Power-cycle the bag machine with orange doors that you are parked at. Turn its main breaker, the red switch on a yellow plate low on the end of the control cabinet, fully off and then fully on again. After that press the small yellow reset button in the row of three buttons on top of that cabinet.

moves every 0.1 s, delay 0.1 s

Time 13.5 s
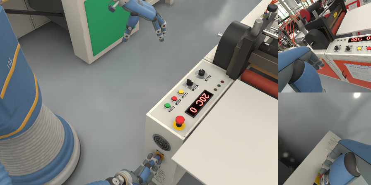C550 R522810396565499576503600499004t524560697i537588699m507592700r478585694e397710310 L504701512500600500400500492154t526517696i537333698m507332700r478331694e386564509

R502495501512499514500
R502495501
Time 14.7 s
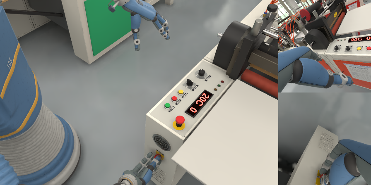C550 R522810396564500577486598512004t524561697i537588699m507593700r478585694e403705313 L504701512500600500400500491115t620436679i542295679m507294691r476308686e386564509

Rt509521493 Lt467449470i501492490m501483485r497484487
Lt483486494i498502501m500494494r499496496
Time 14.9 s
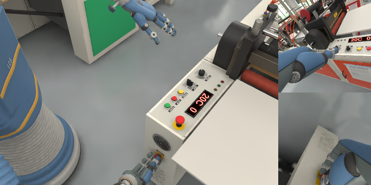C550 R522810396564500577486598512004t524561697i537588699m507593700r478585694e403705313 L504700512500600500400500491058t615354630i546276661m508264671r471279665e386564509

Lt495510510i490534527m499532523r500511509
Lt490533519i486583542m499609533r503574530
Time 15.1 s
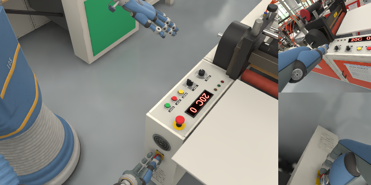C550 R522810396564500577486598512004t524561697i537588699m507593700r478585694e403705313 L504700512500600500400500491045t598339621i545278663m508258665r470275662e386564509

Lt473554517i488622529m501657482r508640499
Lt454567500i495597509m503626435r510636438
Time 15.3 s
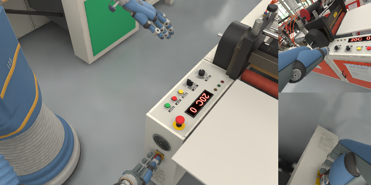C550 R522810396564500577486598512004t524561697i537588699m507593700r478585694e403705313 L504700512500600500400500491016t594353635i536318692m507304694r471300679e386564509

Rt510521493 Lt455557491m502557433r508577424
Lt471535490m501512469r503519453
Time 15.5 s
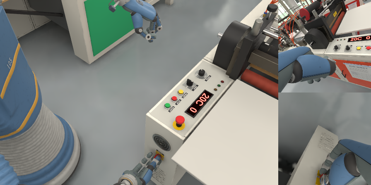C550 R522810396564500577486598512004t524561697i537588699m507593700r478585694e403705313 L504701512499600500400499492000t569392641i530403703m509418658r479417661e386564509

Lt486513494i501505499m501504489
Lt495502495i501505499m500500492r500500491
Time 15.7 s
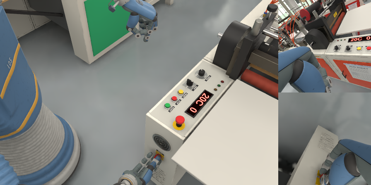C550 R522810396564500577486598512004t525561697i537588699m507593700r478585694e403705313 L504700512500600500400500492000t545426636i530413701m510430628r481436616e386564509

R502495501500501500500t505511497i499494498m500495498 L501500498500501499500t498501498i500504499
R503495501499501499500t500501500i500499500m500499500 L504501493500502498500t498501497i500504499
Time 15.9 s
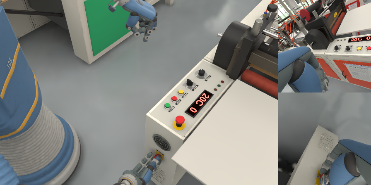C550 R522810396564500577486598512004t525561697i537588699m507593700r478585694e403705313 L504701512500600500400500492000t540428632i531417700m510431623r482436612e386564509

R503495500497501497500t500499500i500502500m500501500r500502500 L510504486499505497500t498501497i501505498r500500498
R503495500496501495500t500497500i500503500m500503500r500503500 L516507478499507495500t498501498i501505498
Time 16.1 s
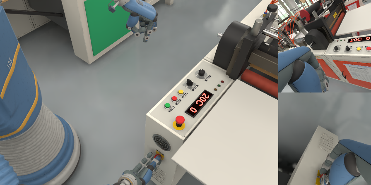C550 R522810396564500577487599511005t524560697i537589699m507594700r478585694e403705313 L504701511501600500400501492000t539429631i531418700m510430620r481436607e387564510

R501495499496501494500t501496500i500503500m500504500r500505500 L523510470499509494500
R498496497495501494500t501492500i500509500m500507500r500511500 L529511462499510492500i500499500
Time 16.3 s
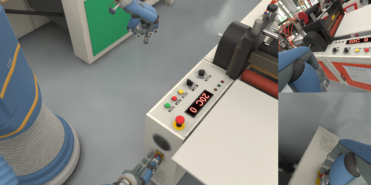C550 R522809396564500577489599509009t524559697i537591700m507595700r478586694e403705312 L507702508503600500400503496000t538430629i532423698m510430620r481436607e389565511

R495497493495500494500t502484500i500516499m501509499r501513499 L533512455499511492500
R490498490495500494500t501478500i500523499m501520499r500519500 L536512453498511491500
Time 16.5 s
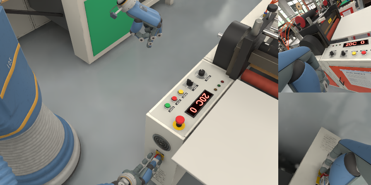C550 R523809396565500576493600506016t525555697i537595700m507599700r478591694e402705311 L512704502506600499400506502000t537431629i532424698m510430620r481436606e392568512

R486499485496500495500t501476501i500521500r500522500 L537513451498511492500
R482499481i500515501m500516501 L537513452498510492500
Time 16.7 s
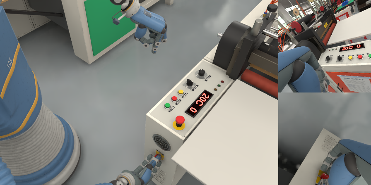C550 R522809394565500576496600503039t526543698i537608699m508607699r479602693e401705310 L518706494510599499401510508000t537431629i532424698m510430620r481436606e397572512

R481498479499500498500t501492500r500514500 L537513452498509492500
R480498478 L536514452498508492500
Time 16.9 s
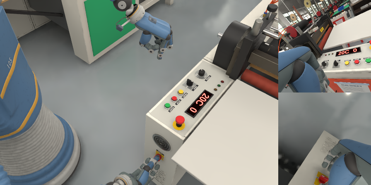C550 R519809391565500576499600501065t526529698i537620700m508619699r478616694e398705307 L525709486513599497402513514000t537431629i532424698m510430620r481436606e401577512

R480498479 L536516453498508492500
R480498478 L535519453498507493500
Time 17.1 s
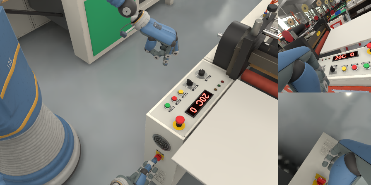C550 R516809387565501576499600500070t526527698i537623700m508623700r478622694e395704304 L531712478516599496403517519000t537431629i532424698m510430620r481436606e406582510

R480498479 L533521456498506493500
R480498478 L530523461498505494500
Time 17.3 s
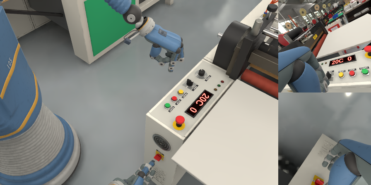C550 R513809384565501576499600500070t527527698i537623700m508623700r478623694e392704301 L538715469519598495405520523000t537431629i532424698m510430620r481436606e411589508

R481498480 L524523468498504495500
R484497482 L518524476498503495500
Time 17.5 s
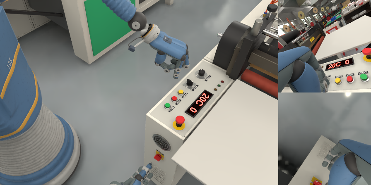C550 R509809380565501576499600500070t527527698i537623700m508623700r478623694e388703298 L543719462521598494406522526000t537431629i532424698m510430620r481436606e415596505

R486498486 L512522484
R490497488 L507519490499501497500
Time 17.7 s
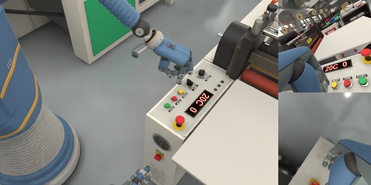C550 R506809377565501576499600500070t527527698i537623700m508623700r478623694e386702296 L547723458522597493407523528000t537431629i532424698m510430620r481436606e418602504

R492498493 L503512495
hold
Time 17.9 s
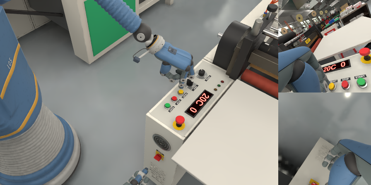C550 R505809374565500576499600500070t527527698i537623700m508623700r478623694e384702295 L549727455524597492407525529000t537431629i532424698m510430620r481436606e420606503

R498498499 L499501501
hold
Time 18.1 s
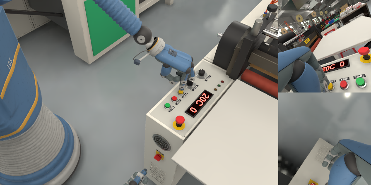C550 R504809373565500576499600501070t527527698i537623700m508623700r478623694e383702294 L550729455524597492408525529000t537431629i532424698m510430620r481436606e420608503

L499499501
hold
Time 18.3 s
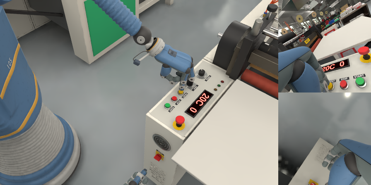C550 R504809373565500576499600501070t527527698i537623700m508623700r478623694e383702294 L550729455525597492408526529000t537431629i532424698m510430620r481436606e420608503

hold
hold
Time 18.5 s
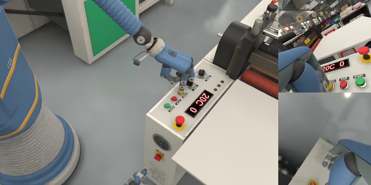C550 R504809373565500576499600501070t527527698i537623700m508623700r478623694e383702294 L550729455525597492408526529000t537431629i532424698m510430620r481436606e420608503

L498497502
R499499500 L498496502
L498496502
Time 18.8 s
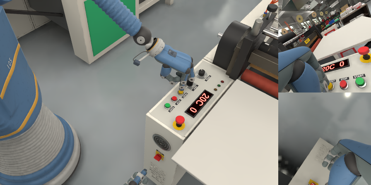C550 R504809373565500576499600501070t527527698i537623700m508623700r478623694e383702294 L550729455525597492408526529000t537431629i532424698m510430620r481436606e420608503

hold
hold
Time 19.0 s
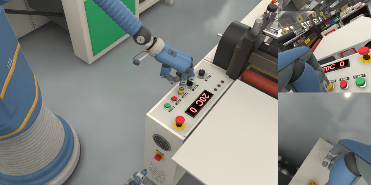C550 R504809373565500576499600501070t527527698i537623700m508623700r478623694e383702294 L549728455525597492408526529000t537431629i532424698m510430620r481436606e420608503

L499499501
L500503501
L501507501
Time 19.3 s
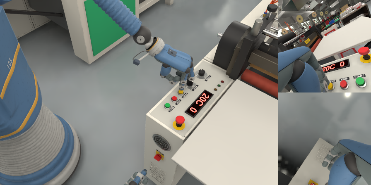C550 R504809373565500576499600501070t527527698i537623700m508623700r478623694e383702294 L549728455525597492408526529000t537431629i532424698m510430620r481436606e420608503

L501511501
L501511501
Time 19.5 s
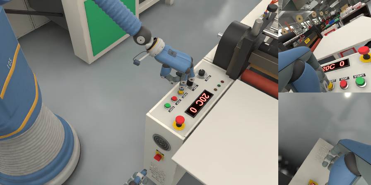C550 R504809373565500576499600501070t527527698i537623700m508623700r478623694e383702294 L550730455525597492408526529000t537431629i532424698m510430620r481436606e421609503

L500509501
L499508501i499498501
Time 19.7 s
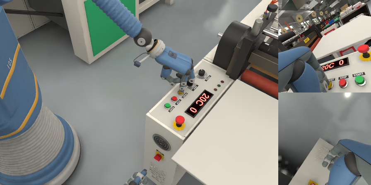C550 R504809373565500576499600501070t527527698i537623700m508623700r478623694e383702294 L550732455524597492408526529000t537431629i532424698m510430620r481436606e421610503

R499498501 L498507501i499497501
hold
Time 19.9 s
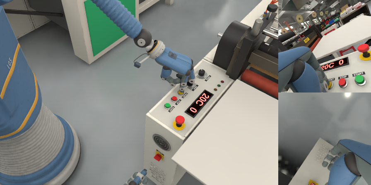C550 R504809373565500576499600501070t527527698i537623700m508623700r478623694e383702294 L550732455525596492408526529000t537431629i532425698m510430620r481436606e422611503

hold
hold
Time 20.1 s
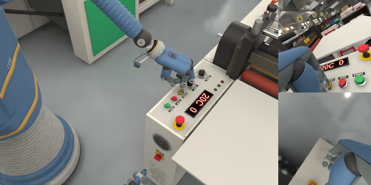C550 R504809373565500576499600501070t527527698i537623700m508623700r478623694e383702295 L550732455526596492408527529000t537431629i532424698m510430620r481436606e422611504

hold
L497497502
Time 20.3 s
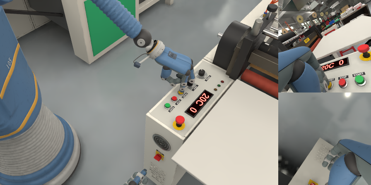C550 R504809373565500576499600501070t527527698i537623700m508623700r478623694e383702295 L550732455526596491408527528000t537431629i532424698m510430620r481436606e422611504

L495484503i499496501
L488467505
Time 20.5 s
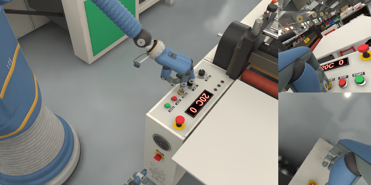C550 R504809373565500576499600501070t527527698i537623700m508623700r478623694e383702295 L550732455525596492408526529000t537431629i532423698m510430620r481436606e422611504

L478451507
L466446511i500499500
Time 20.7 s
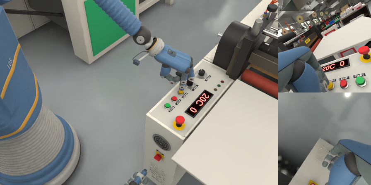C550 R504809373565500576499600501070t527527698i537623700m508623700r478623694e383702295 L549727455525596492408526529000t537431629i532423698m510430620r481436606e420608504

L457451514i500499500
L454464515i500499500
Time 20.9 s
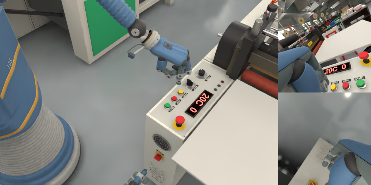C550 R504809373565500576499600501070t527527698i537623700m508623700r478623694e383702294 L543718457526596492408528528000t537431629i532423698m510430620r481436606e416598505

L456476514
L464485512
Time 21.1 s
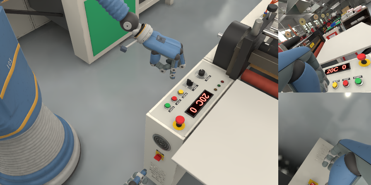C550 R504809373565500576499600501070t527527698i537623700m508623700r478623694e382702294 L535712459527596492408528528000t537431629i532424698m510430620r481436606e410589507

L473491509
L483494505
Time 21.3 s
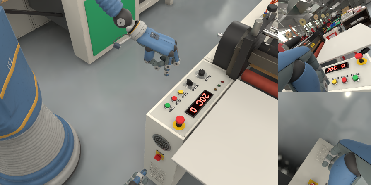C550 R504809373565500576499600501070t527527698i537623700m508623700r478623694e382703295 L529710461527596492408528528000t537431629i532424698m510430620r481436606e406583509

R499498500 L491497503
hold
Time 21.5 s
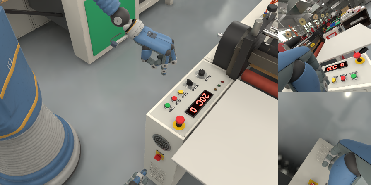C550 R504809373565500576499600501070t527527698i537623700m508623700r478623694e383702295 L527709462526596492408527528000t537431629i532424698m510430620r481436606e405581510

hold
hold
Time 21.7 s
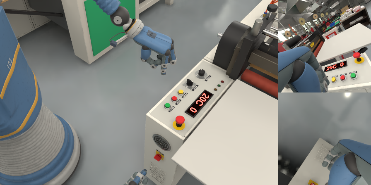C550 R504809373565500576499600501070t527527698i537623700m508623700r478623694e383702294 L526709462525596492408526529000t537431629i532424698m510430620r481436606e404580510

hold
hold
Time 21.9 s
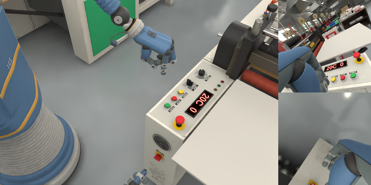C550 R504809373565500576499600501070t527527698i537623700m508623700r478623694e383702294 L526709462525597492408526529000t537431629i532424698m510430620r481436606e404580510

hold
hold
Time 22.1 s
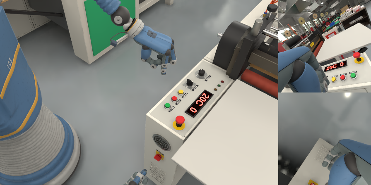C550 R504809373565500576499600501070t527527698i537623700m508623700r478623694e383702294 L526709462525597492408526529000t537431629i532424698m510430620r481436606e404580511

hold
hold
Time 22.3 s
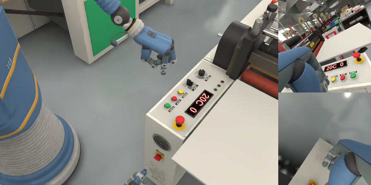C550 R504809373565500576499600501070t527527698i537623700m508623700r478623694e383702294 L526709462525597492408526529000t537431629i532424698m510430620r481436606e404580511

hold
hold
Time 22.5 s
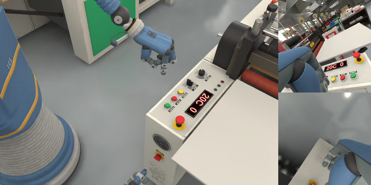C550 R504809373565500576499600501070t527527698i537623700m508623700r478623694e383702294 L526709462525597492408526529000t537431629i532424698m510430620r481436606e404580511

done
